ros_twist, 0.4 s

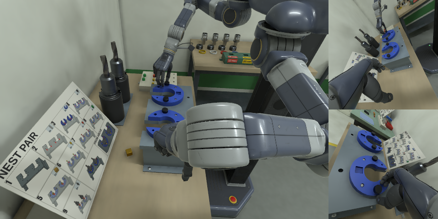R 399 -66 171, 0 0 -100, 50 86 0, 34, tips 15 22 124, 24 71 125, 7 71 125, -10 40 66, -21 39 60. L 345 479 291, 0 0 -100, -34 94 0, 73, tips 14 -3 124, 24 -90 125, 6 -91 125, -10 -40 66, -21 -39 60. Base. Camera 379 738 656, 1 -77 -64, -100 -5 3

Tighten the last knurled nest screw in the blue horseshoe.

right_twist: {linear: {x: -0.054, y: 0.046, z: -0.001}, angular: {x: 0.00, y: 0.00, z: 0.00}}
right_gripper: {position: 0.034}
right_thumb: {thumb_x: 0.000, thumb_y: 0.000, thumb_z: 0.000}
right_index: {index_x: 0.000, index_y: 0.000, index_z: 0.000}
right_middle: {middle_x: 0.000, middle_y: 0.000, middle_z: 0.000}
right_ring: {ring_x: 0.000, ring_y: 0.000, ring_z: 0.000}
right_little: {little_x: 0.000, little_y: 0.000, little_z: 0.000}
left_twist: {linear: {x: 0.002, y: -0.002, z: 0.000}, angular: {x: 0.00, y: 0.00, z: 0.00}}
left_gripper: {position: 0.073}
left_thumb: {thumb_x: 0.000, thumb_y: 0.000, thumb_z: 0.000}
left_index: {index_x: 0.000, index_y: 0.000, index_z: 0.000}
left_middle: {middle_x: 0.000, middle_y: 0.000, middle_z: 0.000}
left_ring: {ring_x: 0.000, ring_y: 0.000, ring_z: 0.000}
left_little: {little_x: 0.000, little_y: 0.000, little_z: 0.000}
cmd_vel: {linear: {x: 0.000, y: 0.000}, angular: {z: 0.000}}
